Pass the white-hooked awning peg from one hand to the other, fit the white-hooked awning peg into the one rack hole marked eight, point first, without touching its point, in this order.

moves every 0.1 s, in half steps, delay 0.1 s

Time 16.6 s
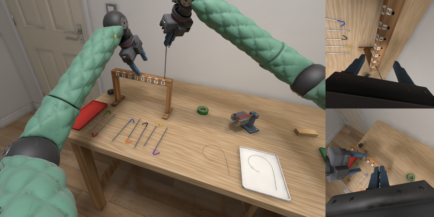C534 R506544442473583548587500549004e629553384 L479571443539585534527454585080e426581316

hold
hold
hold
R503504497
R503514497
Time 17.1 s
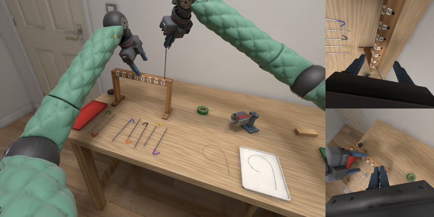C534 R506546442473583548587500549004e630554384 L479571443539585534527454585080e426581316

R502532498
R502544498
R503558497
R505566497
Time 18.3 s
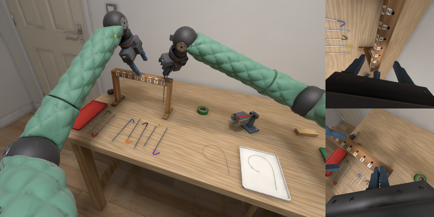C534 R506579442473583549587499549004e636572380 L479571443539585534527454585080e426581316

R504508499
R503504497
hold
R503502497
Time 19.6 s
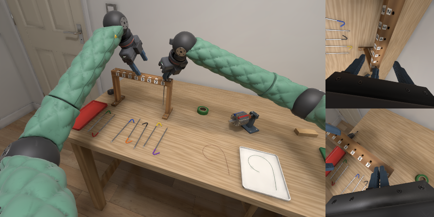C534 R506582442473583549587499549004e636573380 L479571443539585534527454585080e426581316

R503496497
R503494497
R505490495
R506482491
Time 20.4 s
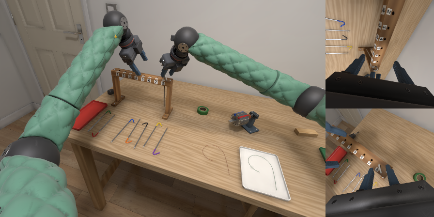C534 R507576439473583549587499549034e637571380 L479571443539585534527454585080e426581316

R516422473498502500500
R515434477
R510454482
R508472490
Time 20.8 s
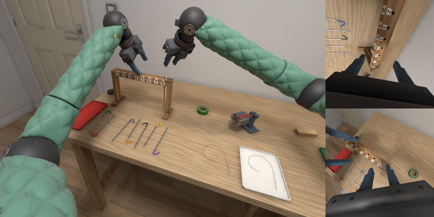C534 R510561434474583549588499548034e638564382 L479571443539585534527454585080e426581316

R505484495
hold
hold
hold
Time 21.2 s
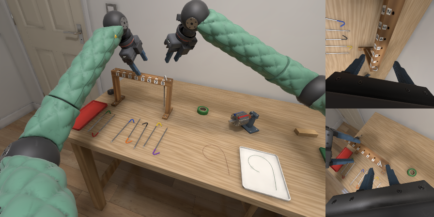C534 R511558433474583549588499548034e638562382 L479571443539585534527454585080e426581316

hold
hold
hold
hold
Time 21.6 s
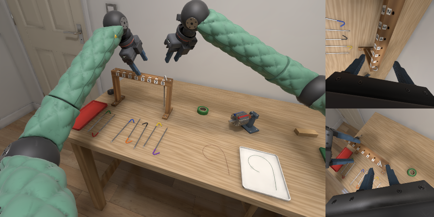C534 R511558433474583549588499548034e638562382 L479571443539585534527454585080e426581316

hold
hold
hold
hold
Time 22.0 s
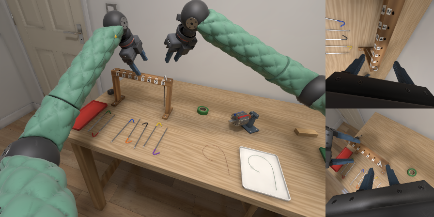C534 R511558433474583549588499548034e638562382 L479571443539585534527454585080e426581316

done
